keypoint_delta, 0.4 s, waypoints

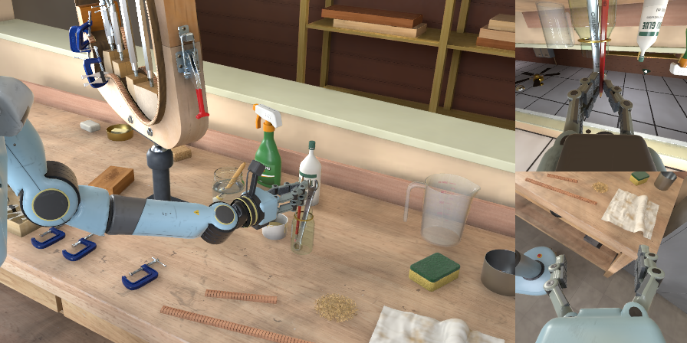R 149 598 465, 8 57 82, 99 -15 1, 104. L 105 585 1118, 75 0 66, -66 -5 75, 7. Camera 1604, 1 44 90, 100 -2 0

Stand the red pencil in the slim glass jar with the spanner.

R500500500 L499517501503500496497499502
